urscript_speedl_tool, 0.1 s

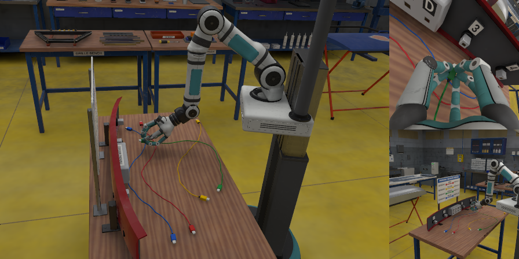R -175 831 1340, -81 55 -20, -7 26 96, 17, tips 0 -18 143, 14 -4 140, 8 11 140, -7 18 143, -17 -9 143. Base. Camera 910, 3 50 87, 100 -7 0

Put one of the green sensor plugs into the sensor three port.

speedl(in_tool([0.053, -0.008, 0.076, -0.07, -0.31, 0.04]), a=5)
rq_move(251)
set_thumb([0.000, 0.000, 0.000])
set_index([0.000, 0.000, 0.000])
set_middle([0.000, 0.000, 0.000])
set_ring([0.000, 0.000, 0.000])
set_little([0.000, 0.000, 0.000])
set_base([0.000, 0.000, 0.00])
